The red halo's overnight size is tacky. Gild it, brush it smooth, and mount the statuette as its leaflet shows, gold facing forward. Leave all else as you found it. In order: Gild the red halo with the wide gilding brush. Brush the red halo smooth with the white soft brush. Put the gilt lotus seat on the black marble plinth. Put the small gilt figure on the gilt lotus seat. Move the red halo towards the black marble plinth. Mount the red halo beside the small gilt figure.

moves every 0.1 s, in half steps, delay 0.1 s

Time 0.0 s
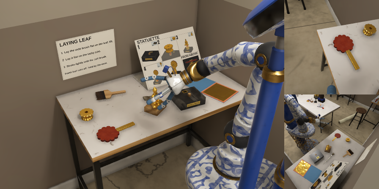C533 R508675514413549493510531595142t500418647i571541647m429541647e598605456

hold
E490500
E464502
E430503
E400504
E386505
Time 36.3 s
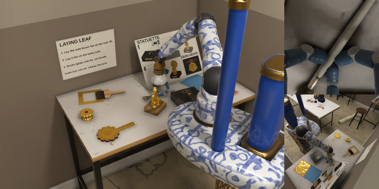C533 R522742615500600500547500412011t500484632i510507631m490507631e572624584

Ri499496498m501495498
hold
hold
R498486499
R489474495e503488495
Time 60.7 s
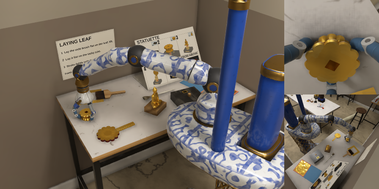C533 R425736565499600499430500571061t500461647i533519647m467519647e495642539

Rt500506500i496498500m504497500
Rt500506500i496498500m504497500
Rt500501500i499499500m500499500
Rt500512496i485491495m516490494
Rt500523490i471483485m530482484
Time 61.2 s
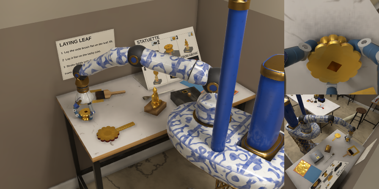C533 R425736565499600499430500571051t500468647i529517647m470517647e495642539

Rt500531484i463479476m539478475
Rt500528486i463479476
Rt500525488
hold
R500498500t500524489i462479476
R500494500
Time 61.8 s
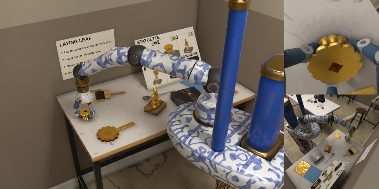C533 R425736565499600499430500571045t500473644i528516646m472517646e495642539

R500486500
R502482501
R502488501
R500494500
hold
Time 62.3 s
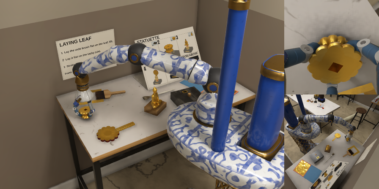C533 R425733565499600499430500571045t500473644i527516646m472517646e496640539

Ri462480475m539478474
R500498500
R502486501
R509470504500498500500
R536458522500490500500
R564454541500482500500t500523490i461481475m539479475
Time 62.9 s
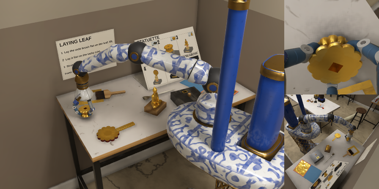C533 R425730566499600499429500571045t500474644i527516646m472517646e496637539

R580452552499480502500
R583452553499478502500
R584452551500478500500
R586454551500478500500
R590460550500476500500i461481475m540480474
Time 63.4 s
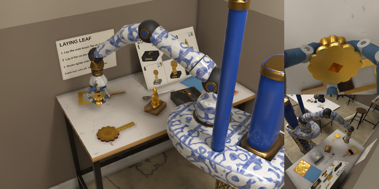C533 R444718578497600500418498557045t500474644i527517646m472517646e509615547

R593464547500476500500
R596470544500476500500
R598474538499476502500t500522491i461482476
R603480535499478502500
R605484533500478500500
